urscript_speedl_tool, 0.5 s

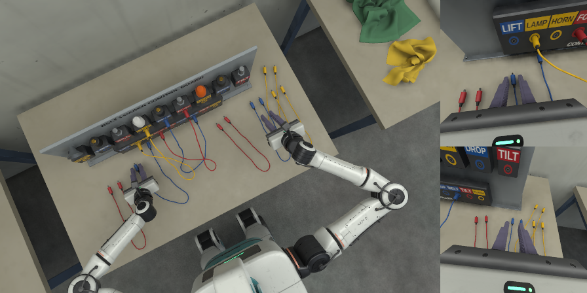R 188 1130 254, -32 71 63, 89 0 46, 25. L -356 1265 53, -34 71 62, 87 0 49, 26. Base. Camera 1284, 0 99 12, 100 0 0

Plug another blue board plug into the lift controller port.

speedl(in_tool([0.000, 0.000, 0.000, 0.00, 0.00, 0.00]), a=5) # right
rq_move(204) # right
speedl(in_tool([0.000, -0.003, 0.005, 0.02, 0.00, -0.02]), a=5) # left
rq_move(254) # left
set_base([0.000, 0.000, 0.000])
